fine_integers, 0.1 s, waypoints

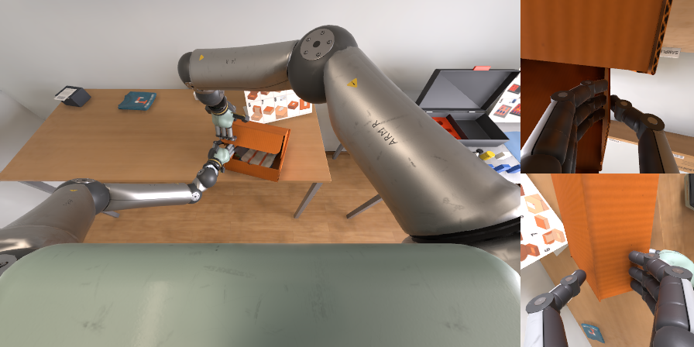R 631 119 1104, 35 -9 -93, -90 24 -36, 59, tips 0 -39 145, 23 37 147, 0 38 147, -23 41 147. L 659 157 991, 96 -21 -18, 21 98 -3, 0, tips 0 8 143, 23 -7 146, 0 -7 146, -23 -8 146. Base. Head 0 60. Camera 122 3 1621, 49 0 -87, 0 -100 0
63087,11884,110371,-17591,22924,-4265,5881,0,-3886,14474,2303,3719,14652,0,3765,14669,-2303,4052,14666,65864,15744,99083,1670,17514,-1814,0,0,791,14343,2303,-695,14572,0,-722,14618,-2303,-762,14579,0,0,0,14,10511

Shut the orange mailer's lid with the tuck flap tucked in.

63667,11625,109871,-17629,22967,-4297,5870,0,-3919,14480,2303,3819,14652,0,3649,14674,-2303,3887,14670,65799,15738,99162,1560,17521,-1719,0,0,-1327,13130,2303,273,14167,0,353,14187,-2303,273,14020,10,1,0,-24,10496
